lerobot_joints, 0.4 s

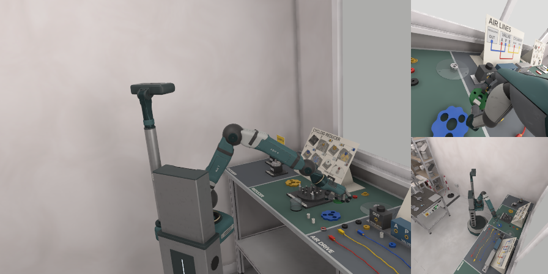R joints 62 21 104 13 31, 370 -523 97, 34 2 -94, 6 -100 0, 26, tips 17 19 106, 16 75 107, 6 45 63. Torso joints 526. Base. Camera -1178 -960 906, 77 57 -28, 57 -82 -11
{"j1.pos": 62.2, "j2.pos": 21.2, "j3.pos": 104.1, "j4.pos": 13.2, "j5.pos": 30.8, "grip.pos": 27, "thumb_x.pos": 16.7, "thumb_y.pos": 19.0, "thumb_z.pos": 106.4, "index_x.pos": 16.5, "index_y.pos": 75.2, "index_z.pos": 107.4, "middle_x.pos": 6.3, "middle_y.pos": 44.8, "middle_z.pos": 63.1, "t1.pos": 526.0, "forward.pos": 0.0, "left.pos": 0.0, "turn_left.pos": 0.0}

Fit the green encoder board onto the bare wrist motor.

{"j1.pos": 52.6, "j2.pos": 16.6, "j3.pos": 107.5, "j4.pos": 14.6, "j5.pos": 31.0, "grip.pos": 11, "thumb_x.pos": 17.0, "thumb_y.pos": 24.6, "thumb_z.pos": 105.2, "index_x.pos": 17.2, "index_y.pos": 69.4, "index_z.pos": 105.8, "middle_x.pos": 6.3, "middle_y.pos": 44.8, "middle_z.pos": 63.1, "t1.pos": 526.0, "forward.pos": 0.0, "left.pos": 0.0, "turn_left.pos": 0.0}
